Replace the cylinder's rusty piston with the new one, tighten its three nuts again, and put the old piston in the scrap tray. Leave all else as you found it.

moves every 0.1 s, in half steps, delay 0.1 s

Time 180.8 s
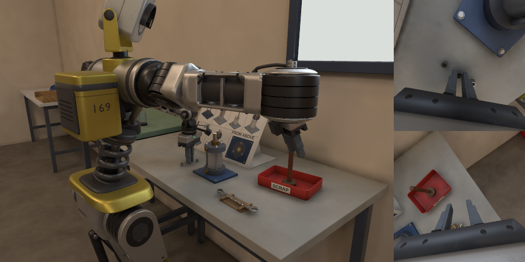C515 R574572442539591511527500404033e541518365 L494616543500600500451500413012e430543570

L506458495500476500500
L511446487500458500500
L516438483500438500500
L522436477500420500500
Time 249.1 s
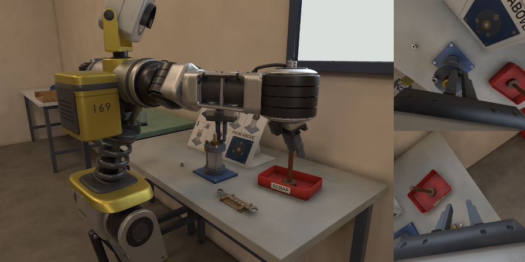C515 R574572442539591511527500404033e541518365 L526586520500600500591500459012e465521556

L503498501500618500500
L503498501500620500500
L502498499500620500500
L502498499499620498500
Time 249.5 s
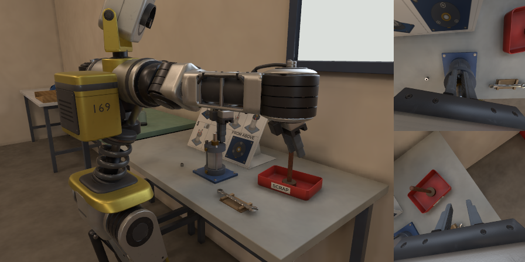C515 R574572442539591511527500404033e541518365 L526586520499600500527500404012e465522556

L502498499499620498500
L502498499499620498500
L502498499500620500500
L502498499500620500500
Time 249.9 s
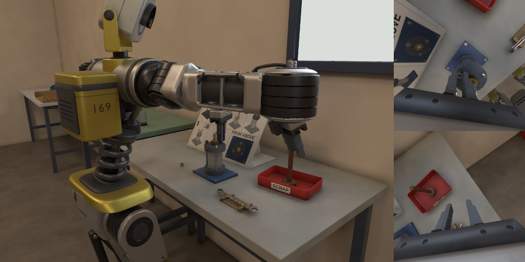C515 R574572442539591511527500404033e541518365 L526586520500600500442500419012e465522556

L502500499500620500500
L501500497498620501500
L501500497498620501500
L501500497500620500500
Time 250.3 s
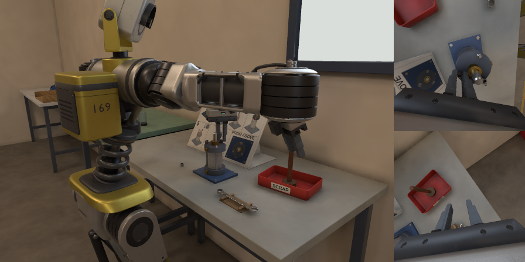C515 R574572442539591511527500404033e541518365 L527586520500600500401500484012e465522556

L501500497500620500500
L501500497498618501500
L501500497498614501500
L499500498500600500500
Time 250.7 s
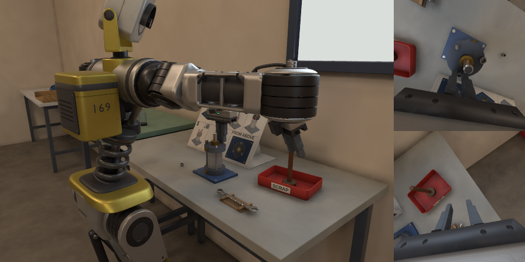C515 R574572442539591511527500404033e541518365 L527586520500600500425500566012e465522556

L499500498500582500500
L499500498500564500500
L500500500500550500500
L502500499500536500500
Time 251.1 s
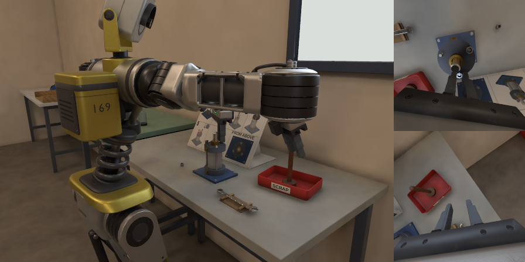C515 R574572442539591511527500404033e541518365 L527586520500600500481500598014e465522556

hold
hold
hold
L499500498500466500500
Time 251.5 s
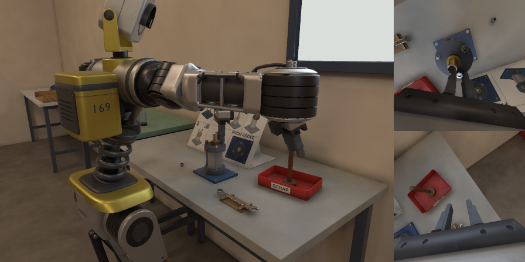C515 R574572442539591511527500404033e541518365 L527586520500600500492500600014e465522556

L499500498500436500510e502494499
L499500498500452500503
L500498500500482500500
L501494502
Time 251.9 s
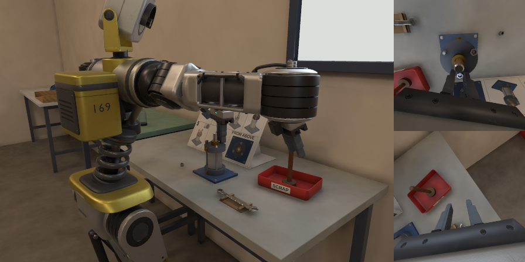C515 R574572442539591511527500404033e541518365 L527586520500600500463500593017e465521556

L501486502500498500500
L498472501500490500500
L496462500500478500505
L484456504500464500500
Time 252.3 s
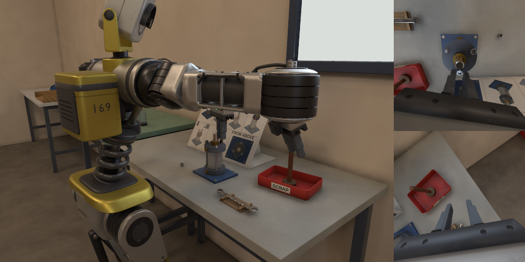C515 R574572442539591511527500404033e541518365 L526582520500600500457500590017e465520556

L471456509500450500500
L448468514500438500500
L431484518500430500500
L417504523498426501500
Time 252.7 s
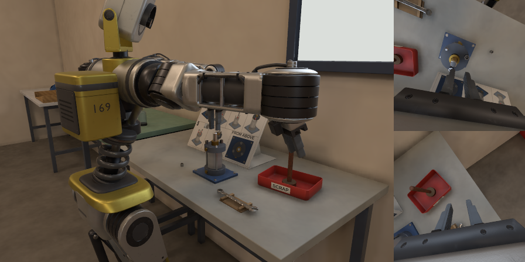C515 R574572442539591511527500404033e541518365 L518574522500600500425500567022e459515560

L415522527498424501500
L422544528500422500500
L432560529501422502500e438520528
L440572532499422503500
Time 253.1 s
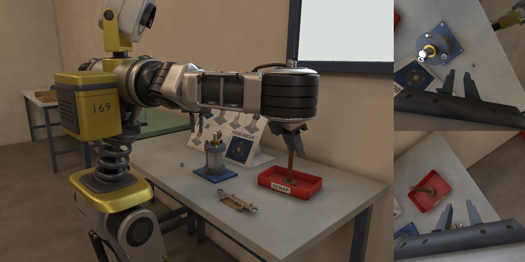C515 R574572442539591511527500404033e541518365 L501581528501600500401501515022e444516569

L448578534500424500500
L453580531500432500500
L459576526500442500500
L472564519500456500500
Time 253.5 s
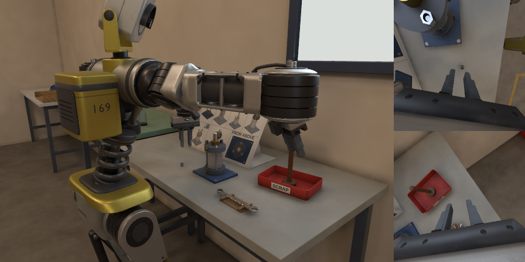C515 R574572442539591511527500404033e541518365 L490597535500600500407500463022e432524573

L481550512500470500500
L490532507500484500500
L496518502
hold
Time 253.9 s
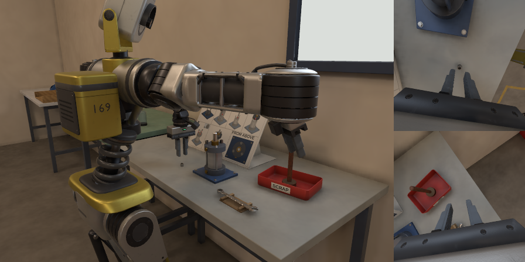C515 R574572442539591511527500404033e541518365 L486607537500600500416500445022e428530573

hold
L500500500
hold
L500502500
L500508500
L500516500
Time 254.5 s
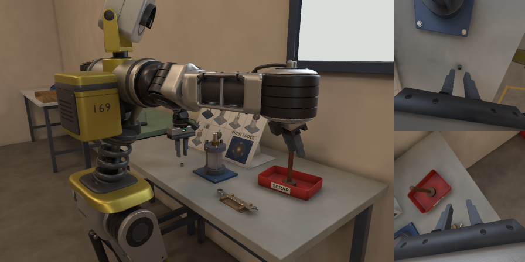C515 R574572442539591511527500404033e541518365 L486607537500600500416500445022e428530573

L498524501
L498532501
L500534500
L499530498
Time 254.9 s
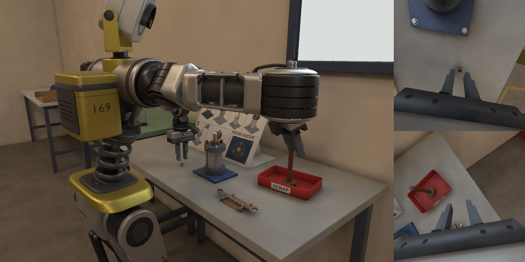C515 R574572442539591511527500404033e541518365 L486613537500600500416500445022e428533573

L500520500
L500512500
hold
L500502500
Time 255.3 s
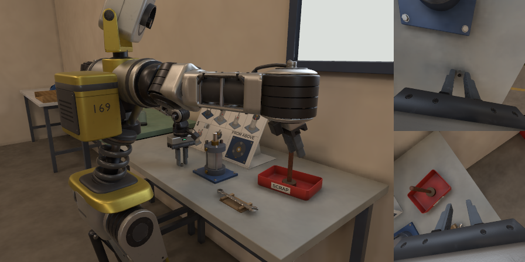C515 R574572442539591511527500404033e541518365 L486617537500600500416500445022e429535572

L500500500500500500478e504494500
hold
hold
hold
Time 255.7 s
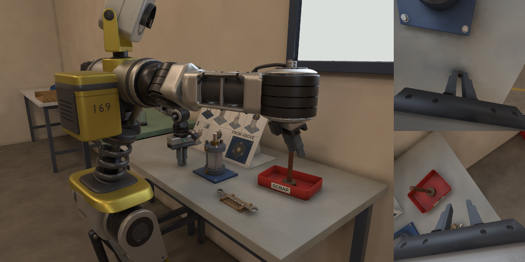C515 R574572442539591511527500404033e541518365 L486618537500600500416500446012e429535572

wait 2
L500492500
L500482500500498500500
L504466498500488500500
L510452493500474500500
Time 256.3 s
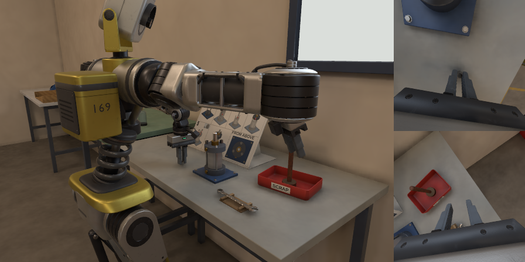C515 R574572442539591511527500404033e541518365 L486615537500600500417500444012e429534572

L519438488500454500500
L526428482500434500500
L534422478501414502500
L537422476501402502500e541472492
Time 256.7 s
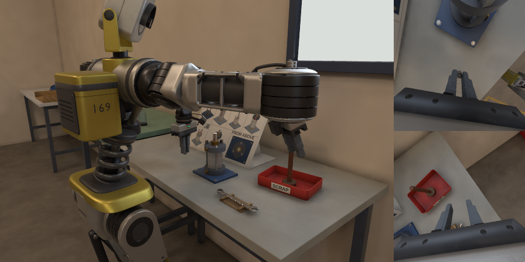C515 R574572442539591511527500404033e541518365 L491601534500600500446500416012e431530573

L539422475500398500500e539464493
L539422475500396500500
L541428471500396500500
L545436465500396500500
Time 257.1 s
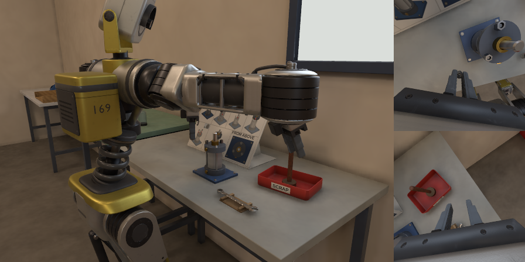C515 R574572442539591511527500404033e541519365 L499584528500600500519500402012e440523571

L547454457500396500500
L553470450500396500500
L558488442500396500500
L559500440500398500500
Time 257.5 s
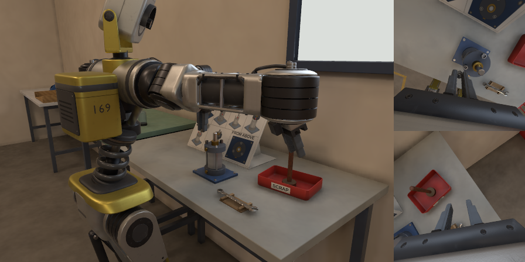C515 R574572442539591511527500404033e541519365 L510575518499600500583500444012e452519565

L550512444502404499500
L538522457501414497500
L525530474499434498500
L513532486499456498500
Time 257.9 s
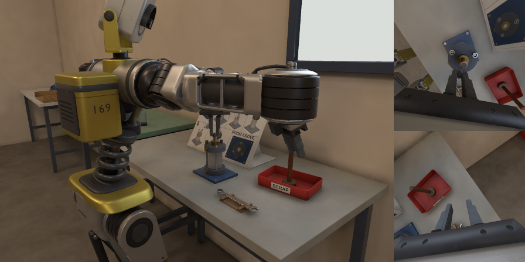C515 R574572442539591511527500404033e541519365 L519577508500600501600500501012e465520556

L506524495500476500500
L501516497500490500500
hold
hold
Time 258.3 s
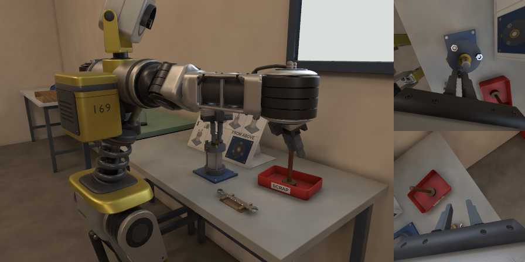C515 R574572442539591511527500404033e541519365 L521583506500600500597500523012e467523554

hold
L501502502
L501506502
L500510500
L500512500
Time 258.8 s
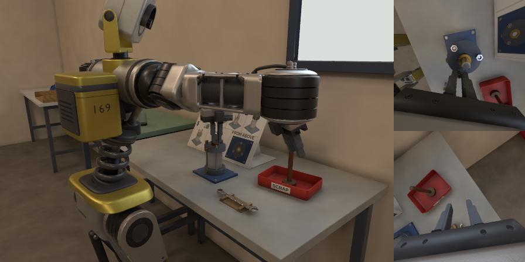C515 R574572442539591511527500404033e541519365 L521583507500600500597500523012e467524554

L500510500
L500506500
hold
hold
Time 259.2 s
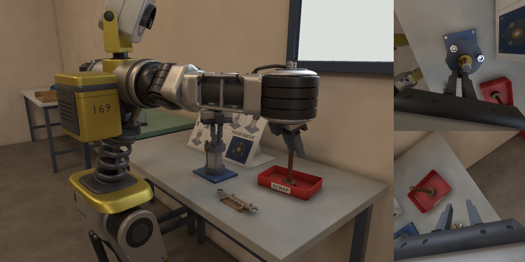C515 R574572442539591511527500404033e541519365 L521585506500600500597500523012e467525554

hold
L500500500500548500500
L500500500500598500500
L500500500500618500500
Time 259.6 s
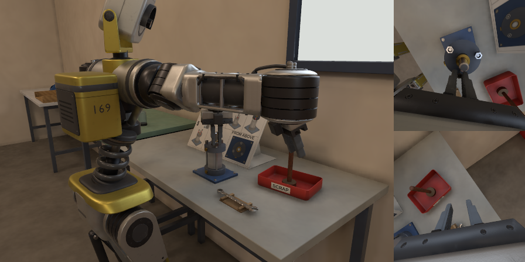C515 R574572442539591511527500404033e541519365 L521585506500600500600500499012e467525554

L499500503500620500500
L499500503500620500500
L499500503500620500500
L499500503500620500500
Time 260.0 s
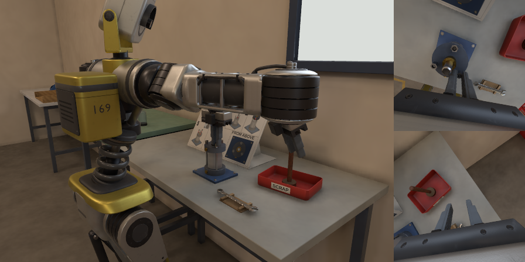C515 R574572442539591511527500404033e541519365 L521586506500600500562500421012e467524554

L499500503500620500500
L499500503500620500500
L499500503500620500500e500492500
L499500503500620500500
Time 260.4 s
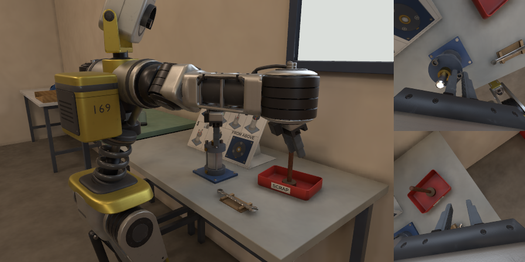C515 R574572442539591511527500404033e541519365 L521586506500600500488500401012e467524554

L499500503500620500500
L499500503500620500500
L499500503500620500500
L499500503500618500500
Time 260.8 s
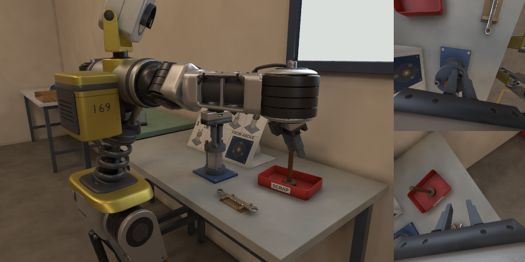C515 R574572442539591511527500404033e541518365 L521586506500600500415500448012e467523554

L499500503500618500500
L499500503500620500500
L499500503500620500500
L499500503500620500500
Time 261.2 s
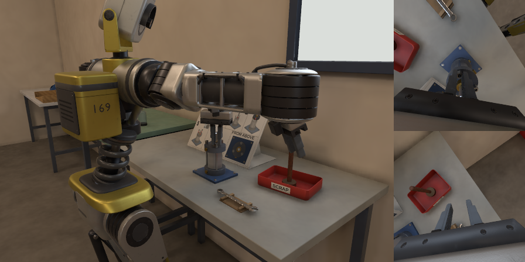C515 R574572442539591511527500404033e541518365 L521586506500600500410500544012e467522554

L499500503500620500500
L499500503500616500500
L499500503500604500510
L499500503500566500505
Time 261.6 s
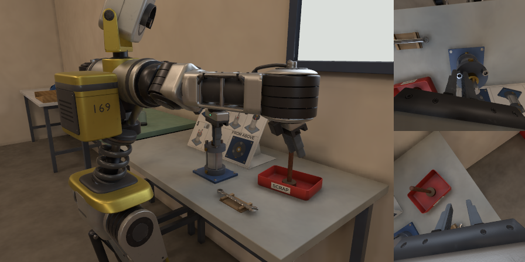C515 R574572442539591511527500404033e541518365 L521586506500600500476500597015e467522554

L502498504
L503494501500496500500
L502488499502476499500
L500488500502438499500
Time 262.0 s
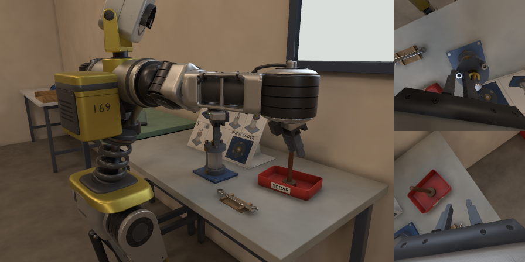C515 R574572442539591511527500404033e541518365 L521585506500600500493500600017e467522554

L500492500500402500500
L500496500500384500500e502492499
L500500500500380500500
L500500500500380500500
